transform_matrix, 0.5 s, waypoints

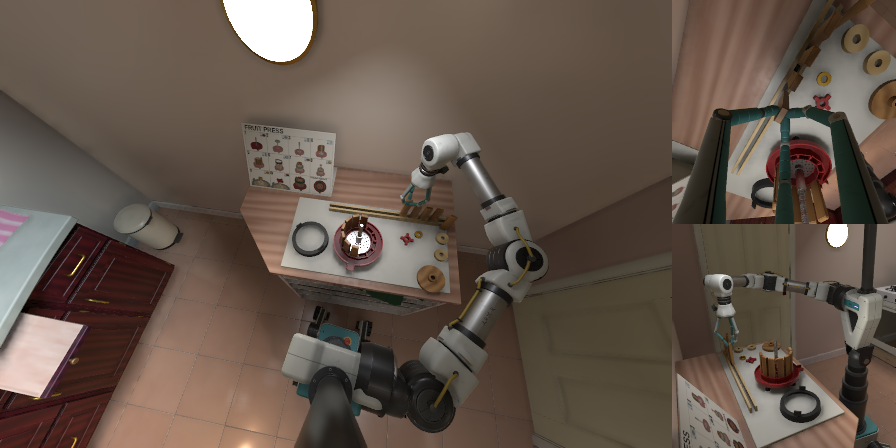R 656 -141 160, 0 1 -100, -99 -13 0, 6, tips 0 -14 199, 5 5 197, -5 5 197. Base. Camera 105 10 945, 43 13 -90, 28 -96 0
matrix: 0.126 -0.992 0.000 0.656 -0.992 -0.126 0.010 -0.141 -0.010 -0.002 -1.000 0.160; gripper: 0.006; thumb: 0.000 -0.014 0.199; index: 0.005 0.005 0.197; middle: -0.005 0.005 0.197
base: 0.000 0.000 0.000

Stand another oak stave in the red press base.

matrix: 0.292 -0.956 0.014 0.558 -0.956 -0.292 0.007 -0.089 -0.003 -0.016 -1.000 0.202; gripper: 0.000; thumb: 0.000 0.003 0.193; index: 0.000 -0.008 0.193; middle: 0.000 -0.008 0.193
base: 0.000 -0.001 0.000
